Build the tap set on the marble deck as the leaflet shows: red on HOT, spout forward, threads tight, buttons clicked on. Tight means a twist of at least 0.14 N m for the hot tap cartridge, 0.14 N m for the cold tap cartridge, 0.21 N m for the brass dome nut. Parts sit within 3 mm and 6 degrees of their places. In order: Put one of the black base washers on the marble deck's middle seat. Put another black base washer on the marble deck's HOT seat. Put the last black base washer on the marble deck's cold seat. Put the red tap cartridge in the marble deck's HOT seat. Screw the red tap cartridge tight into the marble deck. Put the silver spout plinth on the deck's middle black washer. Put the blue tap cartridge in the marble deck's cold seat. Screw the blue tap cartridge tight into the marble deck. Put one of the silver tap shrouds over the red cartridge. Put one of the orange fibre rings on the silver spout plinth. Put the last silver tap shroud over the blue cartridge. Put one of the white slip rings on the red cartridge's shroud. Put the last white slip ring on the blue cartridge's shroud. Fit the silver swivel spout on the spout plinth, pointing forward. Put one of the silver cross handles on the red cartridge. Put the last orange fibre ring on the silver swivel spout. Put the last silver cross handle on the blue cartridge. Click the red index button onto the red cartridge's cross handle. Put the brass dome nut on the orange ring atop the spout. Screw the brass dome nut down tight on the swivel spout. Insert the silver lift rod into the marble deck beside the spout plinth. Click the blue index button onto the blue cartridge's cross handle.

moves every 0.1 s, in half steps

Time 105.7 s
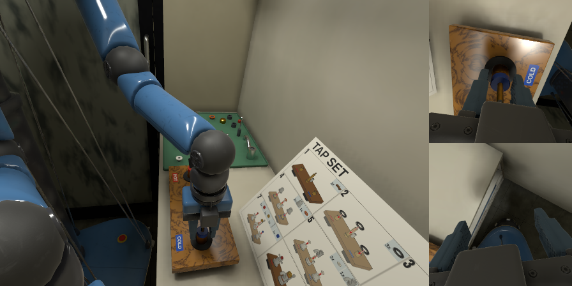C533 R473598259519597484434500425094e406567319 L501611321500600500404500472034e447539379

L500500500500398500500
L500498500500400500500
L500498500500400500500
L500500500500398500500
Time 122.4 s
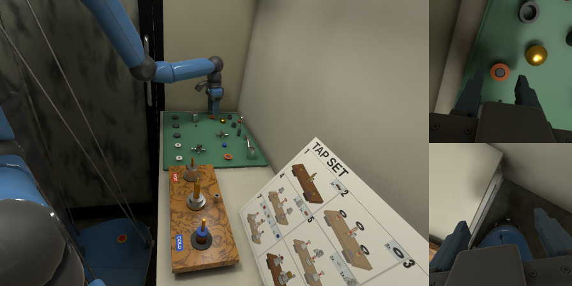C533 R473598259519597484434500425094e406567319 L506617495507600503542500409046e435559449

L500500500
hold
L500502500
L500516500
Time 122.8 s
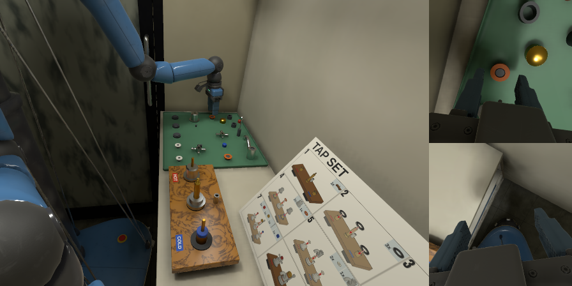C533 R473598259519597484434500425094e406567319 L506617495507600504542500409046e435559449

L498530499500502500500
L498534499
L500528500501502498477
L500516500501500498500
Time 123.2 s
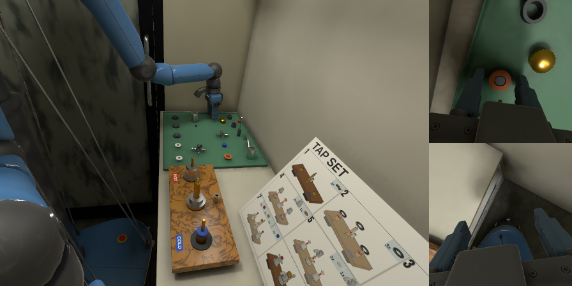C533 R473598259519597484434500425094e406567319 L506624495507600504540500408046e435559449

L498504499500498500500
hold
L500498500500498500500
hold
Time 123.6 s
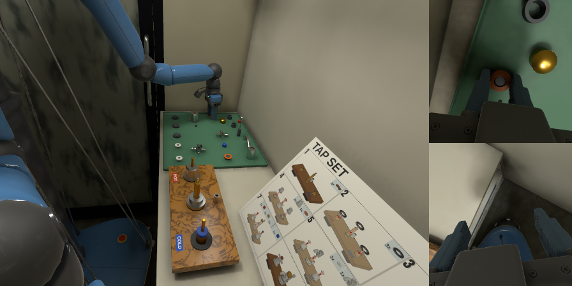C533 R473598259519597484434500425094e406567319 L505625495507600504542500409030e435559449

hold
L500498500500500500490
L500494500
L499474496
L499454489500502500500
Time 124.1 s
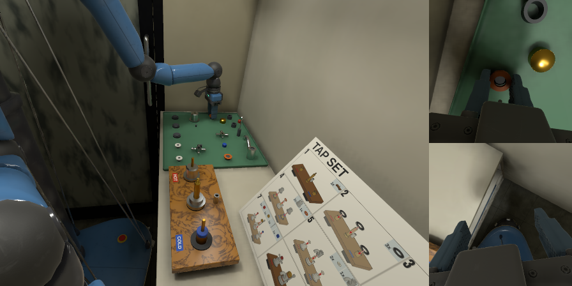C533 R473598259519597484434500425094e406567319 L506622495507600504542500409030e434559449

L498446464500508500500
L496450436500514500500
L492464414499516502500
L493478402498518501500
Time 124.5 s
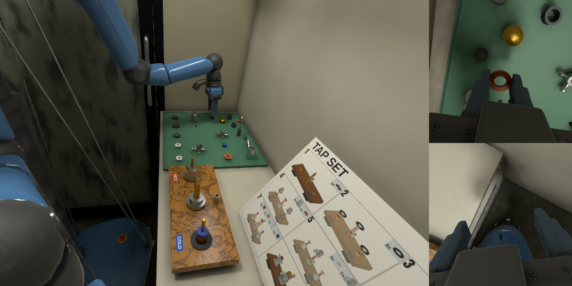C533 R473598259519597484434500425094e406567319 L505612485508600504535501406030e430562442

L494484398498520499500
L494484398500520500500
L492484398499520502500
L492484398498520501500
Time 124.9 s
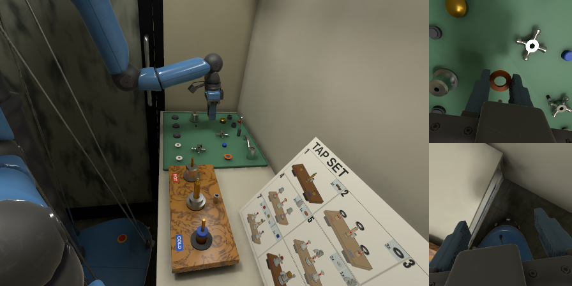C533 R473598259519597484434500425094e406567319 L503608460508600502519501402030e424565434

L492486398498520499500
L492484398498520499500
L494484398498520499500
L494484400498518501500
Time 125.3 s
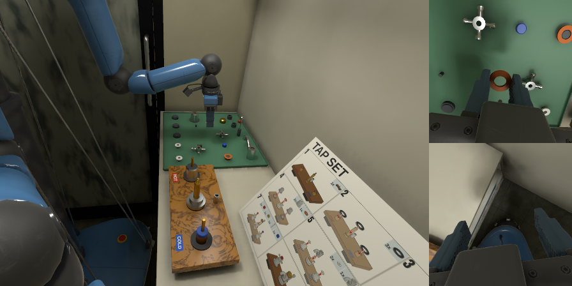C533 R473598259519597484434500425094e406567319 L502604437509600501504501400030e420566429

L492484400499518502500
L492484398500520500500
L494484398498520499500
L494484398498520499500
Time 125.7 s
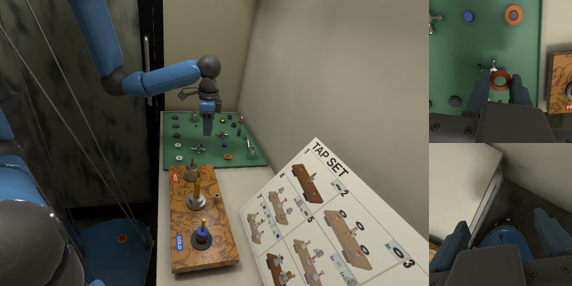C533 R473598259519597484434500425094e406567319 L500601415508600500489501401030e419566425

L494484398498520499500
L494484400499520502500
L494482400499518502500
L494482398498520499500
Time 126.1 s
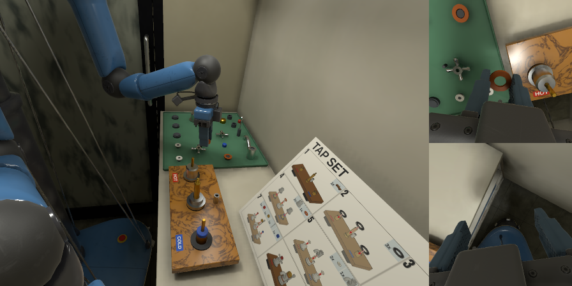C533 R473598259519597484434500425094e406567319 L498597392508600499475501403030e423565420

L494484398498520499500
L492484400498520499500
L492482400498520499500
L494482400499518502500
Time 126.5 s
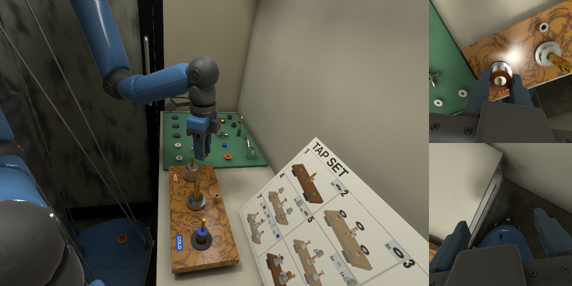C533 R473598259519597484434500425094e406567319 L497593370508600497460500408030e428562411

L493484402499518502500
L494486407498518499500
L495496430498514499500
L498508458498508499500
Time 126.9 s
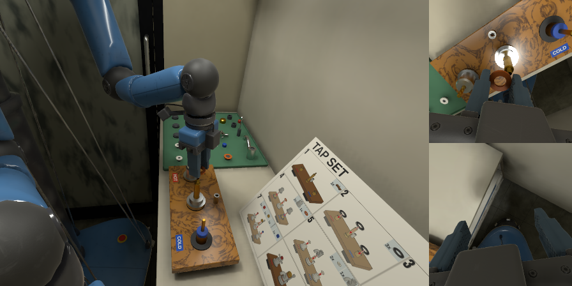C533 R473598259519597484434500425094e406567319 L496591352507600496450500414030e433558401

L499508483
L499502496
L500500500500500500500
L499500502
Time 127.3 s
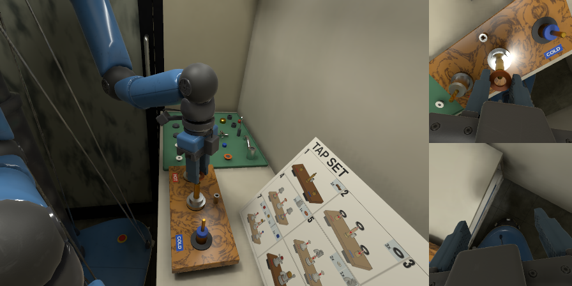C533 R473598259519597484434500425094e406567319 L495592348507600496448500415030e433557400

hold
hold
L500520500
L500538500
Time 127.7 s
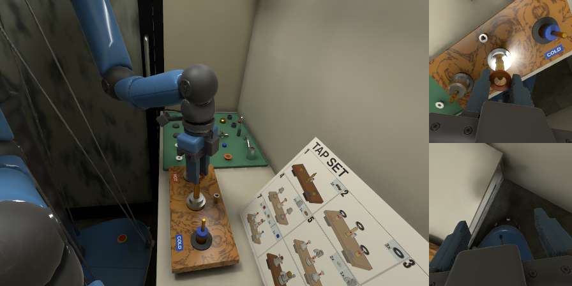C533 R473598259519597484434500425094e406567319 L496593348507600496448500415030e433558401

L500536500
L500528500
L500534500
L500542500
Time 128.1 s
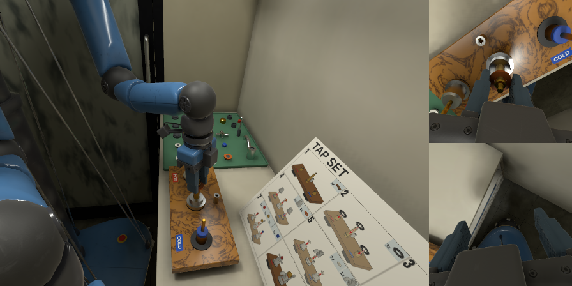C533 R473598259519597484434500425094e406567319 L496601348507600496448500415030e432558402

L499544502
L499542502500500500514
L500524500
L500506500
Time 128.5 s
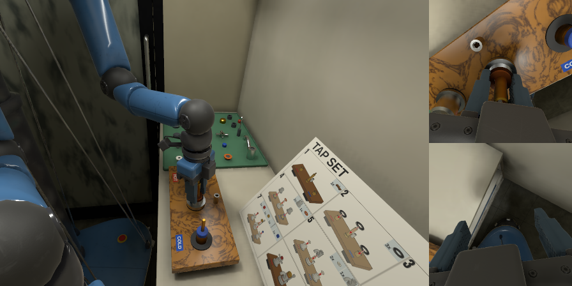C533 R473598259519597484434500425094e406567319 L496610348507600496448500415030e431559402

hold
hold
hold
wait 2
L500476500
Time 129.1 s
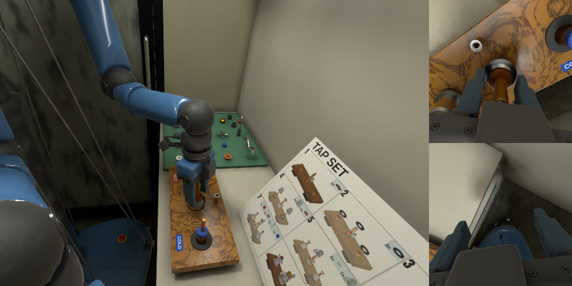C533 R473598259519597484434500425094e406567319 L496610348507600496448500415044e431559402

L499448502
L500428508499498498500
L498422520497496495500
L495428544499490498500
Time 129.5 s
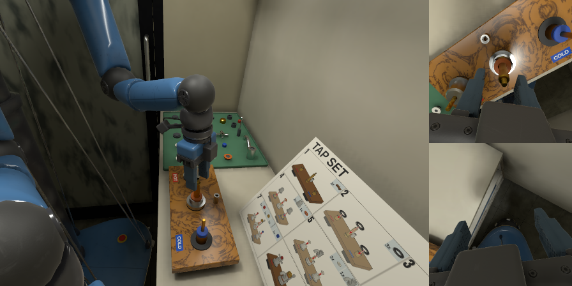C533 R473598259519597484434500425094e406567319 L495596350509599495449500414044e431559403

L495444567500486500508
L494470586499482498500
L492492598498480493500
L491510602499478496500
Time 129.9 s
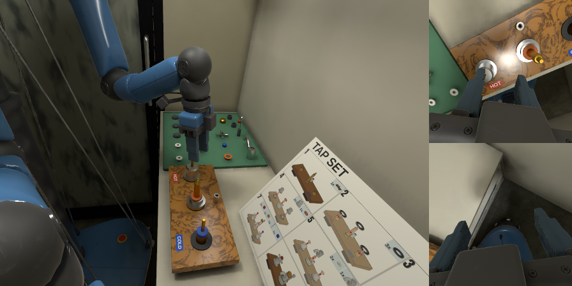C533 R473598259519597484434500425094e406567319 L494588368513599494460500408048e426563411

L491518602501478498500
L491520604501478502500
L489520603503478505500
L489520601503478505500
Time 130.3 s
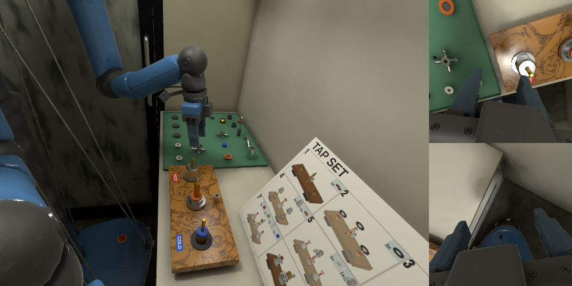C533 R473598259519597484434501425094e406567319 L492592388513599496475499403052e417566421

L489522601501478504500
L489522603501478504500
L489520603502478507500
L489520601502478507500
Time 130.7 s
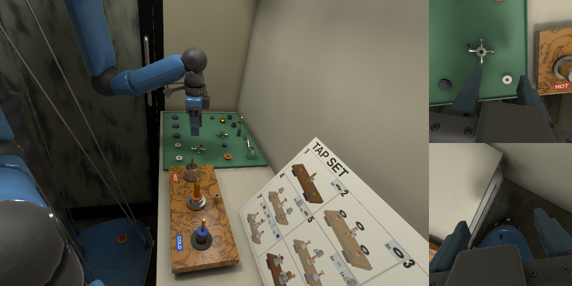C533 R473598259519597484434500425094e406567319 L490596410510600498491499400052e411567426

L489520601502478507500
L489520601502478507500
L489520601501478504500
L491520602501478502500
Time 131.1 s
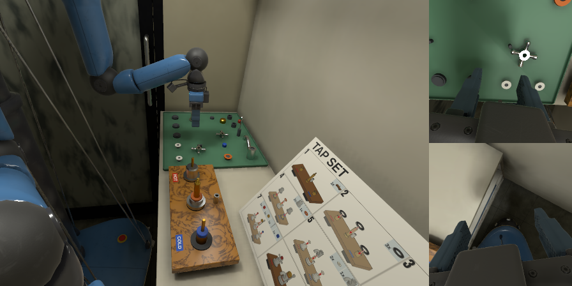C533 R473598259519597484434500425094e406567319 L487601435505600499510499401052e409567428

L491520604501478502500
L491520604501478502500
L489520601501478502500
L492520600501478502500
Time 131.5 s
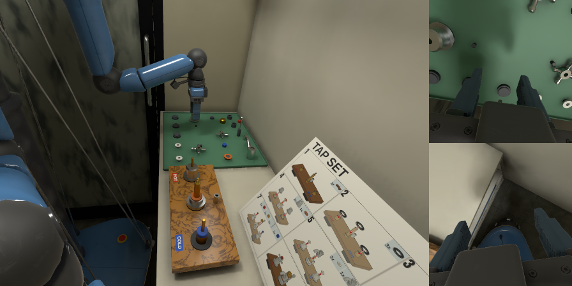C533 R473598259519597484434500425094e406567319 L485606458503600500527499404052e411567431

L491520602501478504500
L492520600501480504500
L492520593501480502500
L494522569502484501500
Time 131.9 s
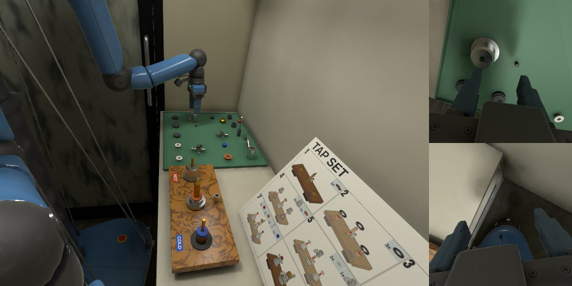C533 R473598259519597484434500425094e406567319 L483610479500600500542500409052e417566437

L498524543500492500500
L498516520500496500500
hold
L500500500502500501500
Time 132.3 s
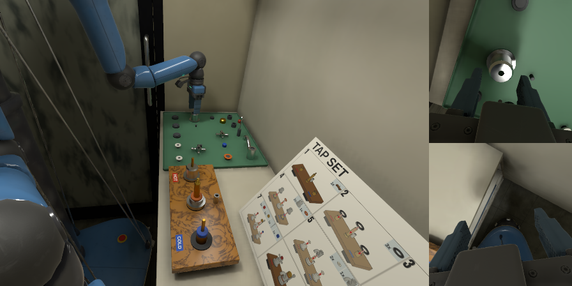C533 R473598259519597484434500425094e406567319 L482614485500600499546499411052e418565439

hold
L502502501
L504516501500502500500
L506532502
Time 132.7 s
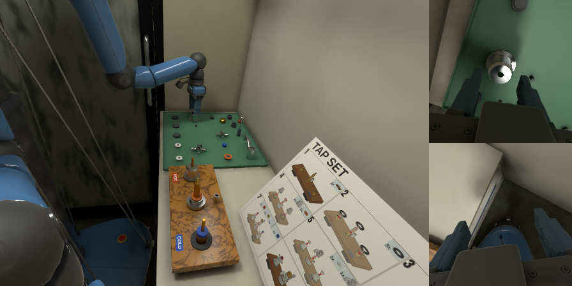C533 R473598259519597484434500425094e406567319 L483615485500600500545500411052e418565439

L504538501
L502536501500500500477
L500522500
L500506500501498498500
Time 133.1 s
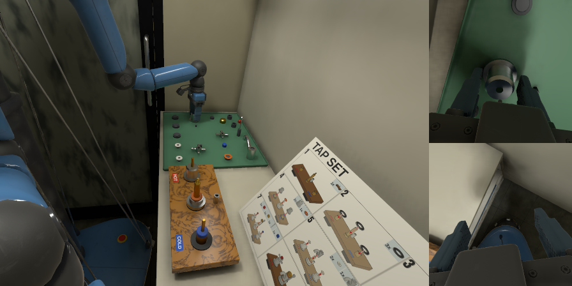C533 R473598259519597484434500425094e406567319 L484622486500600500545500411049e419565439

hold
L498498499
hold
hold
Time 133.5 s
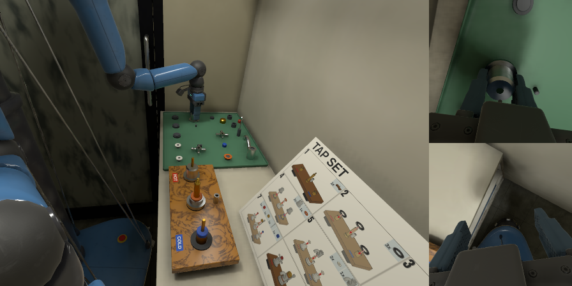C533 R473598259519597484434500425094e406567319 L483622486500600500546500411037e418565439

L500496500
L500492500
L499472498
L498452487500502500500
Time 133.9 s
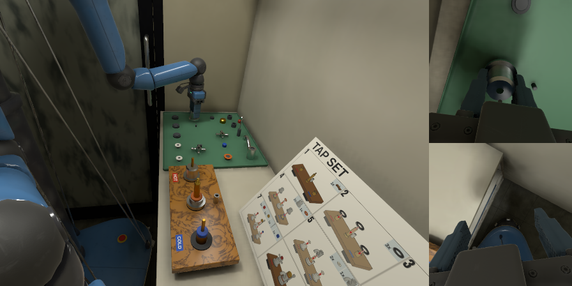C533 R473598259519597484434500425094e406567319 L483618485501600500546500411037e418565439

L495446459500508500500
L492452429499514502500
L487466409499518502500
L487478400500520500500
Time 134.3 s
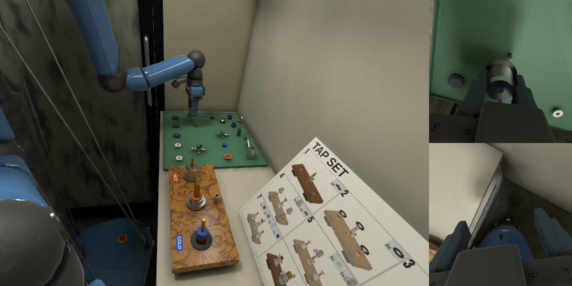C533 R473598259519597484434500425094e406567319 L481609469500600501535500406037e413567433

L486484398500520500500
L486486398498520499500
L486486398498520499500
L486484398498520501500
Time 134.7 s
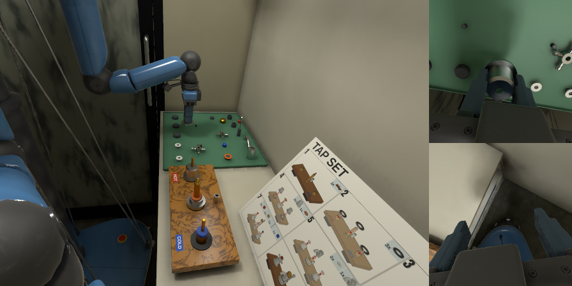C533 R473598259519597484434500425094e406567319 L479606449501600501522501403037e404567428

L487484396498520501500
L489486397498520499500
L489484397499520498500
L487484396499520496500
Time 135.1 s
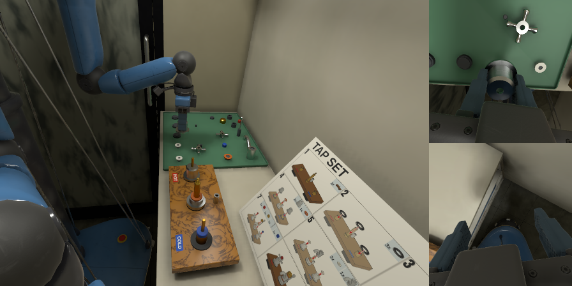C533 R473598259519597484434500425094e406567319 L476603426501600501507500400037e399567428

L489484397500520494500
L490484397498520491500
L489484397498520491500
L489486397497520495500
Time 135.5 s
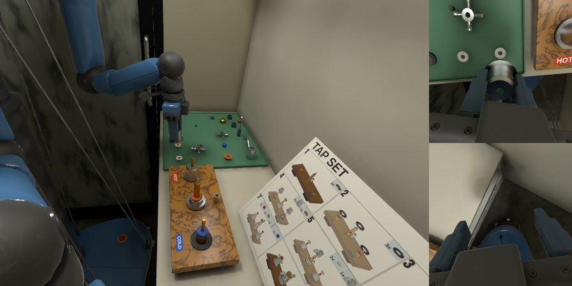C533 R473598259519597484434500425094e406567319 L473599401508600500490501401037e398567429

L493484396497520495500
L497484395497520495500
L504484395497522495500
L512484395497522497500
